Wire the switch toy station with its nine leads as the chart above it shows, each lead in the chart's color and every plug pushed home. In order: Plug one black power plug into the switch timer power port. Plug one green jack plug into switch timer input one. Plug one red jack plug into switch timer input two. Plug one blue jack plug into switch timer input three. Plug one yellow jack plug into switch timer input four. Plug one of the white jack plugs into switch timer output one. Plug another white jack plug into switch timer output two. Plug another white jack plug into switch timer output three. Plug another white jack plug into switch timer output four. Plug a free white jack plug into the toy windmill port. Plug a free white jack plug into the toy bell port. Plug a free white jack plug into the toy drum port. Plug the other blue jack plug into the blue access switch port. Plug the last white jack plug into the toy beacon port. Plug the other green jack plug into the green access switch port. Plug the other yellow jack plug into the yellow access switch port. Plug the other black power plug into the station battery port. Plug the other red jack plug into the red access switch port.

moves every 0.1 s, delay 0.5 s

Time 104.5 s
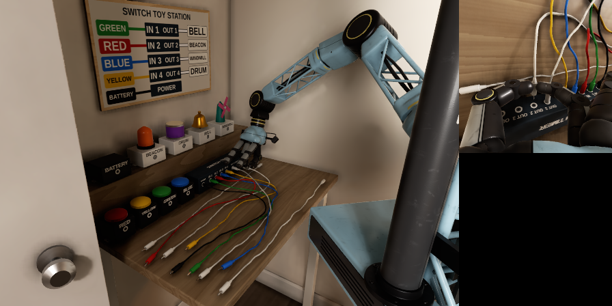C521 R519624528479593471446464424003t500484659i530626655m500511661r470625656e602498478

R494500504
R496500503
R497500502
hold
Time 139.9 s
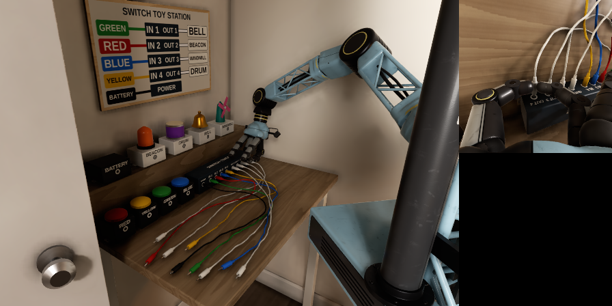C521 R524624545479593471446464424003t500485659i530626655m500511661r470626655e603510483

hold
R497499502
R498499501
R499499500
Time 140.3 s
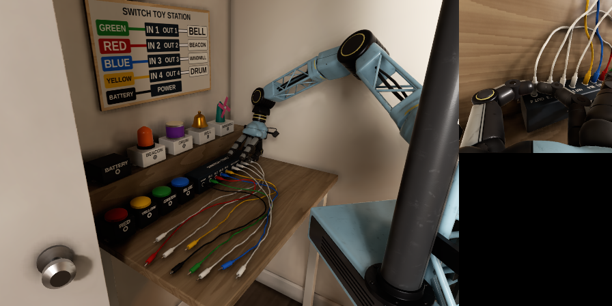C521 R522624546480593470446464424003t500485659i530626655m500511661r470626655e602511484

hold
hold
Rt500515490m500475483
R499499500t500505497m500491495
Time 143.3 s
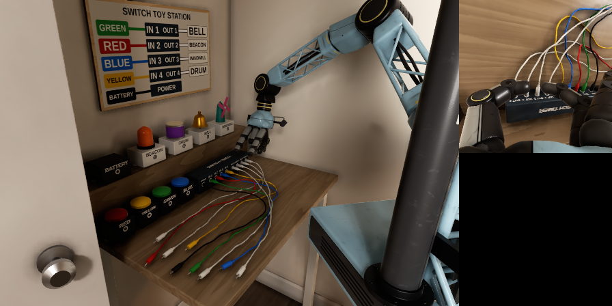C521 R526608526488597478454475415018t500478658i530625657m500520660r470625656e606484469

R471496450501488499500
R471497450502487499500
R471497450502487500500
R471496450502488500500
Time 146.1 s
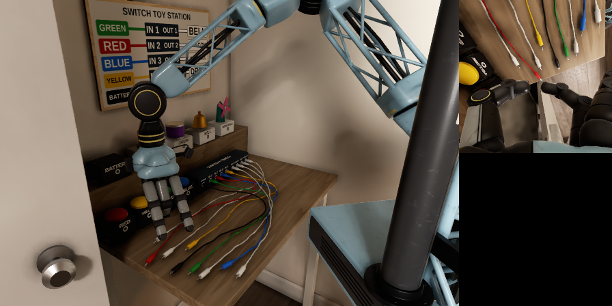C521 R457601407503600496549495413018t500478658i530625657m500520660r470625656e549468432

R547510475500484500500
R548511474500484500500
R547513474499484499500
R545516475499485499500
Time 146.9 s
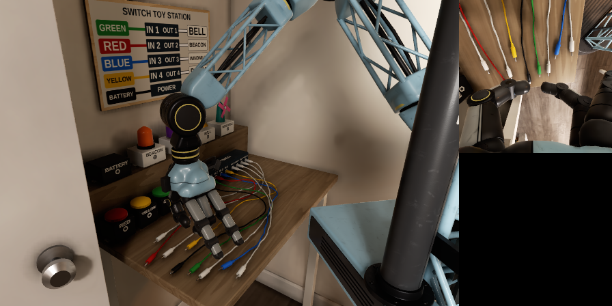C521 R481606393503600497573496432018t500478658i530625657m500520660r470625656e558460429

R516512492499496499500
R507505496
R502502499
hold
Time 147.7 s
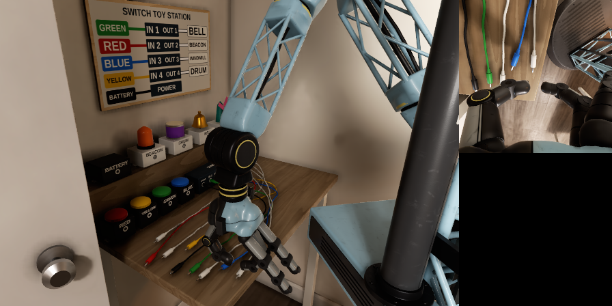C521 R505620380505600497588494453018t500478658i530625657m500520660r470625656e557459426

R505520507501495502500
R504521506
R502518503501498501500
R502514503
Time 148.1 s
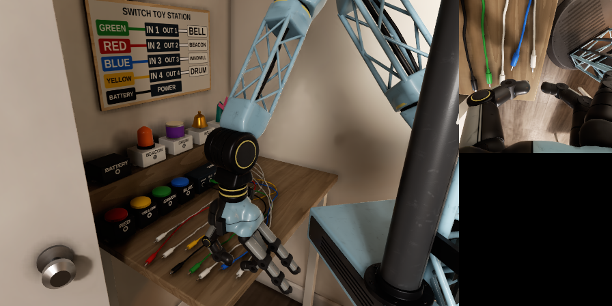C521 R505620380505600497588495454018t500478658i530625657m500520660r470625656e557459426

R503511505
R505506509
R507503512
R509502515
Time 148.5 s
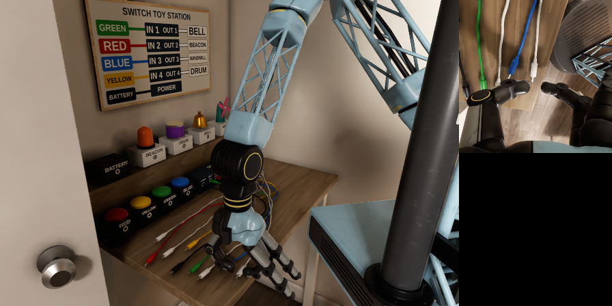C521 R506628383503600499591497459018t500478658i530625657m500520660r470625656e550462426

R508502514t500499501
R506502511
R504502507t500498502
R503502504
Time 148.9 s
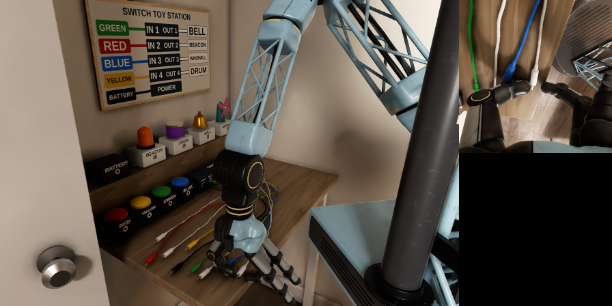C521 R508632385502600499591498459018t500479657i530625657m500520660r470625656e550463426

Rm500500501
hold
hold
R501502502t500497503
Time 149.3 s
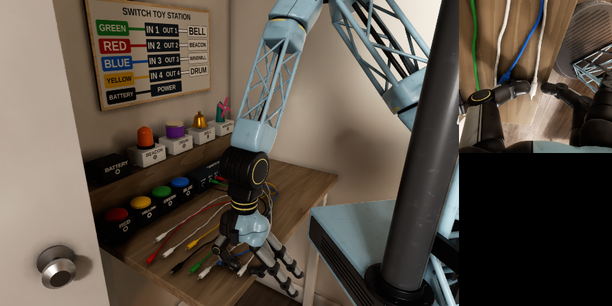C521 R510632389502600499591498459017t500479657i530625657m500520659r470625656e552463428

R501503502m500501501
R501503502
hold
Rm500502502
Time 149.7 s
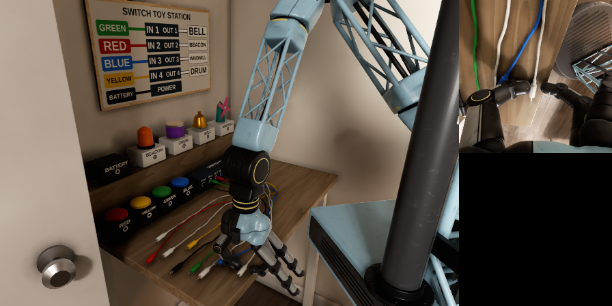C521 R511632390502600500591498459017t500479657i530625657m500519660r470625656e553462428

Rt500496504
hold
hold
hold
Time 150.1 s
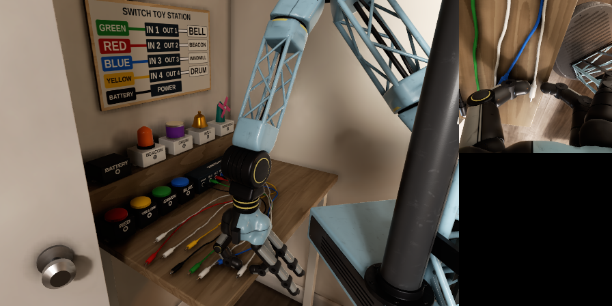C521 R511632390502600500591498459017t500479657i530625657m500519660r470625656e553462428

R501499501t500498503m500500501
R501496501t500503501m500496500
Rt500505500m500494500
Rt500506499
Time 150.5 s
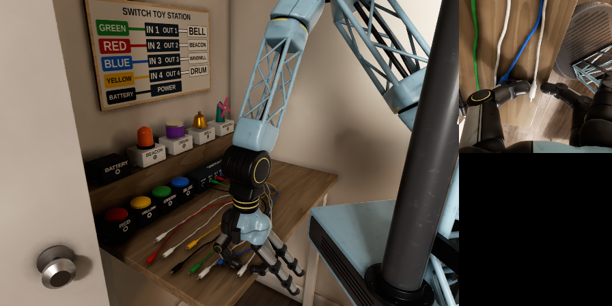C521 R511632390502600500591498459017t500479657i530625657m500519660r470625656e553462428

Rt500505499m500495500
Rt500504499m500494499
Rt500498499m500494499
Rt500502498i500499501m500495497r500499501
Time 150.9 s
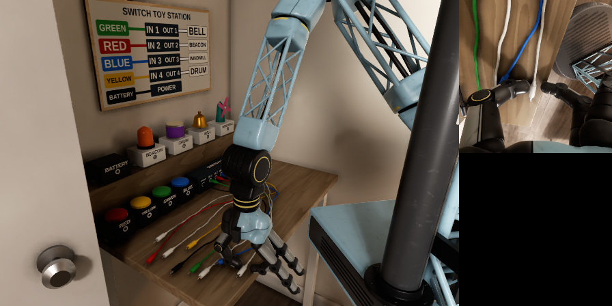C521 R511631391502600500591498459015t500479659i530625657m500517660r470625656e554462428

R500499500i500498502r500496503
R500498500t500505498i500497502m500496498r500495504
R500496501i500497503m500495498r500495504
R500492501t500505497i500498502m500494497r500496504
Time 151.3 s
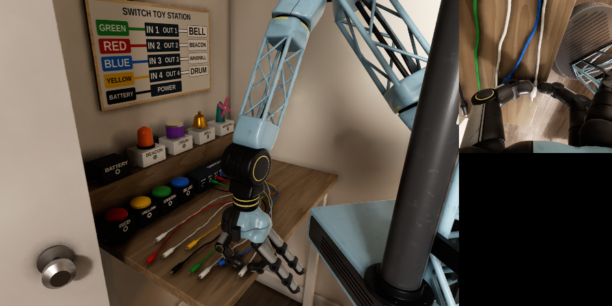C521 R511631391503600499591497459005t500484659i530625657m500512661r470625656e554462428

R500486500499503499500t500506497i500495504m500493496r500496503
R500477502499509498500i500497502m500492496r500496503
R500470507498515497500
R501466520498518497500t500507497m500490495r500498501e536480492
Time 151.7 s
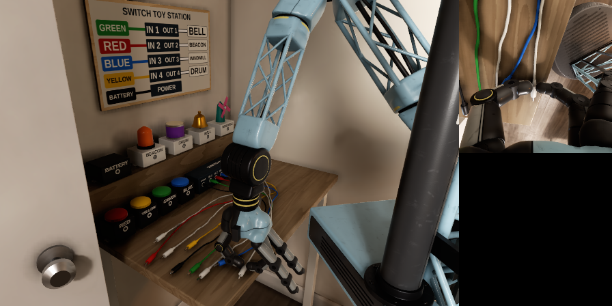C521 R511631391503600499591497459004t500483658i530622659m500511660r470621660e555461428

R502467534497518497500e536477483
R501469544497516497500t500508496i500505496m500488494r500498501e532478480
R502472549497515497500t500509495m500487493r500499501e530486490
R502472552498515498500e530493500
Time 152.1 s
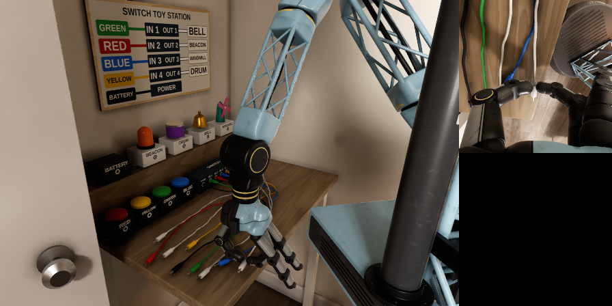C521 R511623392504600499588496452004t500484658i530615665m500511660r470616664e564457428

R502472553498515498500t500510494i500503497m500486491r500499501e528496505
R502473553498515498500
R502474553498515497500m500484491r500498501
R503477554497516498500
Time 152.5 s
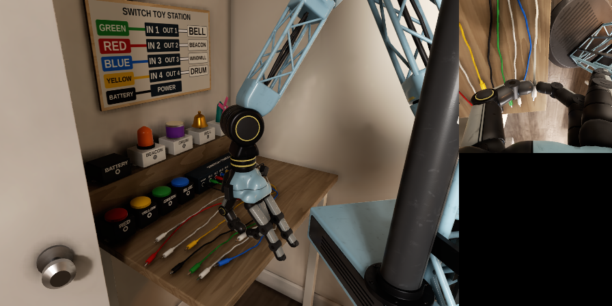C521 R511610405507600493573490433003t500484659i530614666m500511661r470614665e578449422

R502479555497516498500t500511493i500505496m500483489r500498502
R502483557497516498500
R502486557497516498500t500512492i500504497m500482488r500498501
R503491558497517498500
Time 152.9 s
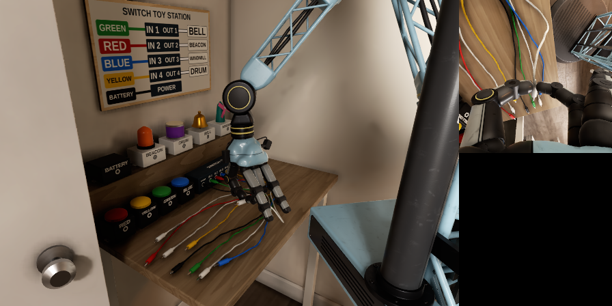C521 R512599426508599488557486419003t500484659i530612667m500511661r470613666e588447424

R502494559498517499500t500513491m500480487r500498501
R501497559498516499500
R502499559497516499500t500514491i500502498m500479486r500499501
R501500558497516499500
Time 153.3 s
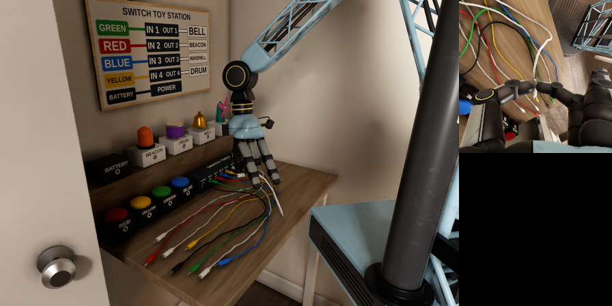C521 R513591445507598483540481410003t500484659i530612667m500511661r470612667e593449428

R501501558497517500500t500515490m500478485r500498501
R501500558497517500500
R502500559497516500500t500516490i500504497m500476484r500498501
R502501558498516501500
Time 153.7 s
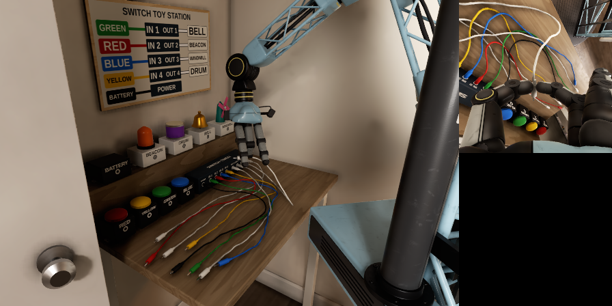C521 R514588472504597476514476404003t500484659i530613667m500511661r470609669e595458442

R502501558498516501500t500517489m500475483r500498501
R502500558498517501500
R501501558497517501500t500517488m500474482r500498501
R501501557497516502500t500518488i500503498m500473481r500498501
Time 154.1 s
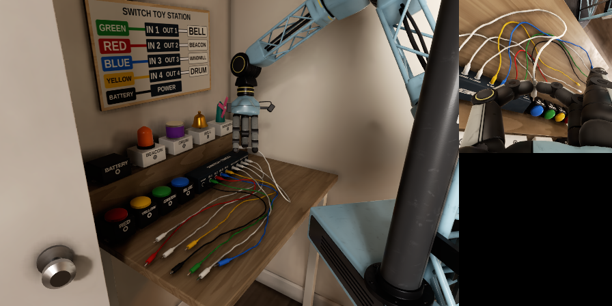C521 R514588496498596471491471405003t500484659i530609669m500511661r470607670e595468454

R501501557498516502500
R500501554498515502500t500519487m500472480r500498501
R497503549499513501500
R492507539499509501500t500520486m500471478r500498501
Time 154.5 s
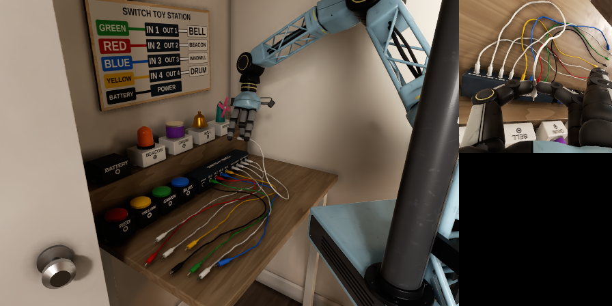C521 R515588520490594468470466411003t500484659i530610669m500511661r470605671e594480465

R486509527500506501500
R487508516t500520485i500499501m500470477r500498501
R491505508
R495502503t500521484m500469476r500498501
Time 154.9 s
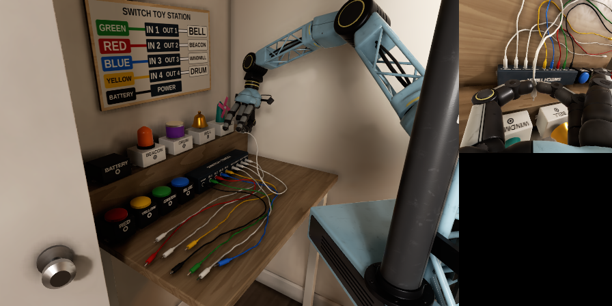C521 R515588540482592467454462420003t500484659i530612667m500511661r470604671e592491473

R498501501
Rt500522484i500499500m500468475r500498502
hold
Rt500523483i500498501m500467474r500498501
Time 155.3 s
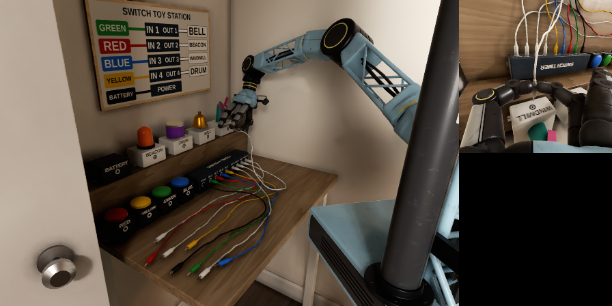C521 R511591553478592467446460425003t500484659i530612667m500511661r470602672e586504479

Ri500494504m500466473r500498501
Rt500523482i500492505m500466472r500498501
hold
Rt500524481m500465471r500498501
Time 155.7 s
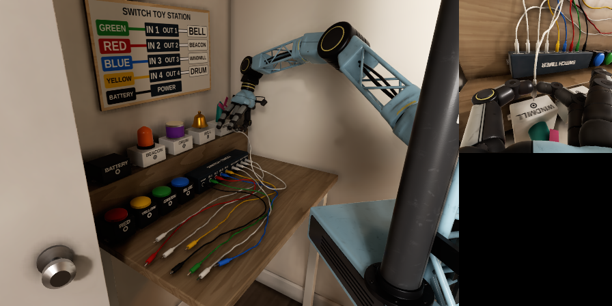C521 R509592554478592468446461425003t500484659i530610669m500511661r470600673e585505479

hold
Rt500525480i500498501m500464469r500498501
hold
hold
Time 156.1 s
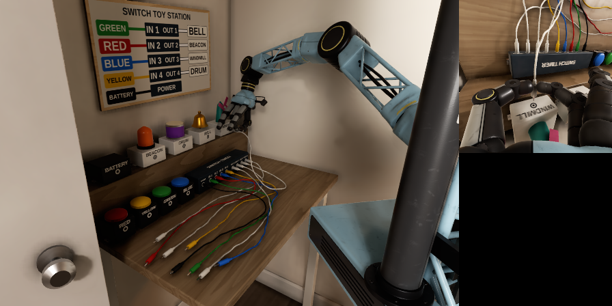C521 R509592554477592468447461425003t500485659i530605672m500511661r470598675e585505479

Ri500498501r500499500
hold
Ri500509494r500509495
Ri500521486r500521488
Ri500522485r500522486
Ri500518486r500520486
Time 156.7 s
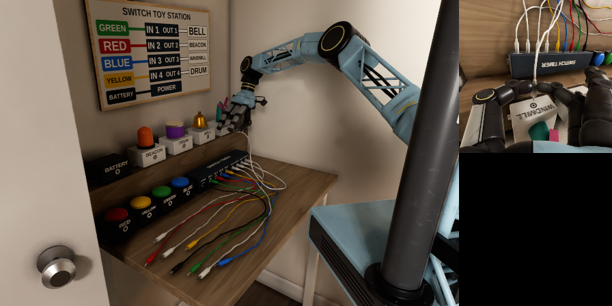C521 R509592554477592468447461425003t500485659i530600674m500511661r470595676e585505479

Rr500514489
Ri500504496
hold
hold
hold
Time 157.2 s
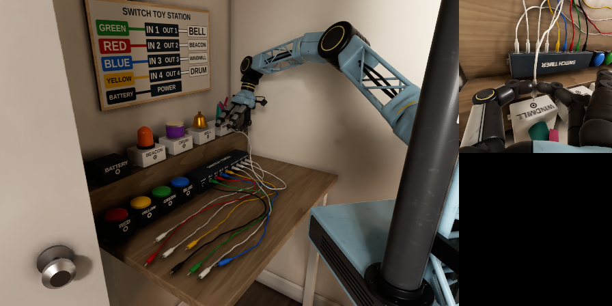C521 R509592554477592468447461425003t500485659i530622659m500511661r470618662e585505479

hold
R499500501
R497499502499499499500
R494499504499499498500
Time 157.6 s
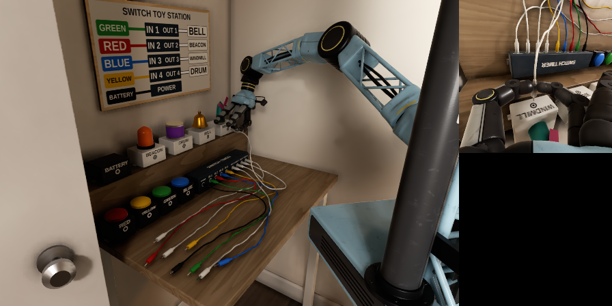C521 R509592554477592468447461425003t500485659i530623658m500511661r470626656e585505479

R492500505499499498500
R492501504
R493500504
R495499503
R497500502
R498500502
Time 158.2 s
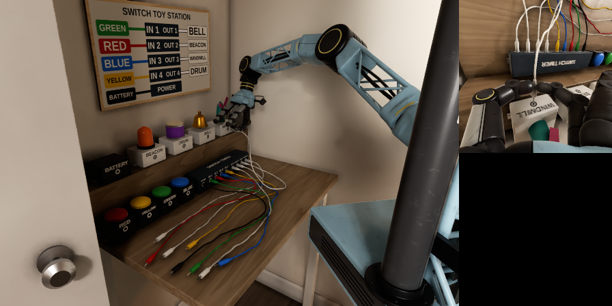C521 R508591555479592467447461425003t500485659i530623659m500511661r470626656e583508480

R498500501
hold
hold
R497499502
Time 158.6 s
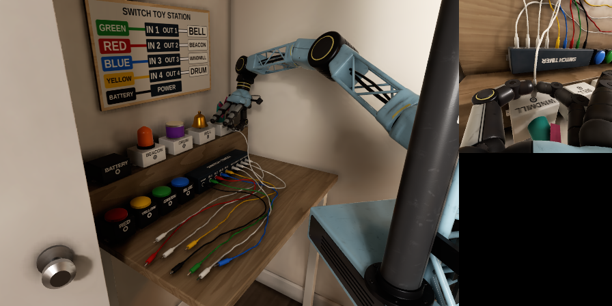C521 R506592556480592466447461425003t500485659i530623659m500511661r470626656e578512481

R495499503
R492499505
R491499505
R492500504
